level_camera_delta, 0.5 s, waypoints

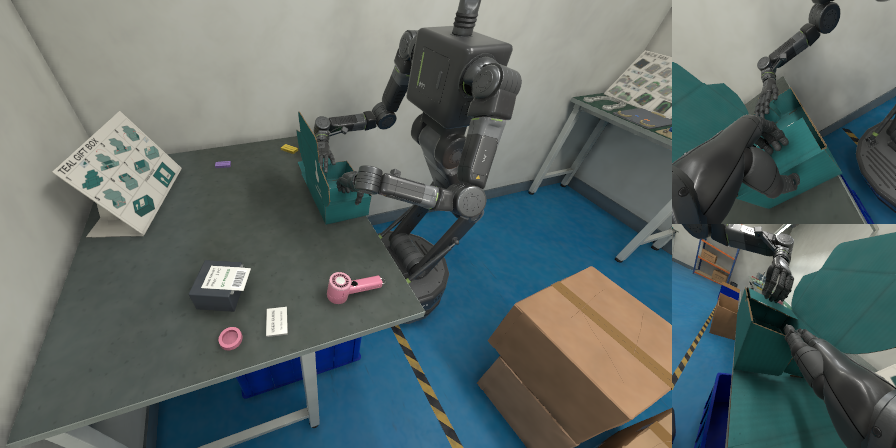R -25 749 1120, 13 89 -44, -12 -42 -90, 29, tips 56 105 73, 27 143 97, 5 154 102, -15 151 89, -50 122 83. L 76 672 870, -2 97 22, 35 22 -91, 45, tips 15 -17 125, 21 -77 125, 4 -76 125, -12 -77 121, -27 -80 110. Base. Camera 1569, 1 68 73, 100 -2 0

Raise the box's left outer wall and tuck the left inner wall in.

R501509502503500498502t502499502i500500500m500500500r497494508l500500500 L498520501477501484499i500501500m500499501r500500500l500500500 B500500500
